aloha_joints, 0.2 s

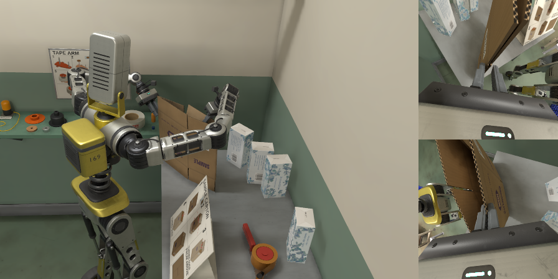R joints 99 27 -87 67 123 -91 -45, 503 -76 384, -22 44 -87, 97 3 -23, 3. L joints 81 75 -85 107 126 -57 -60, 431 221 304, 15 -72 -67, -98 -20 0, 16. Torso joints 481. Base. Camera -600 -1294 1400, 56 61 -56, 76 -65 7
[1.411, 1.314, -1.484, 1.866, 2.207, -0.994, -1.045, 0.15, 1.726, 0.470, -1.526, 1.174, 2.153, -1.588, -0.790, 0.03, 0.481, 0.000, 0.000, 0.000]

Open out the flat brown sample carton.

[1.406, 1.389, -1.494, 2.042, 2.119, -0.887, -0.891, 0.15, 1.729, 0.490, -1.524, 1.209, 2.138, -1.547, -0.758, 0.00, 0.481, 0.000, 0.000, 0.000]
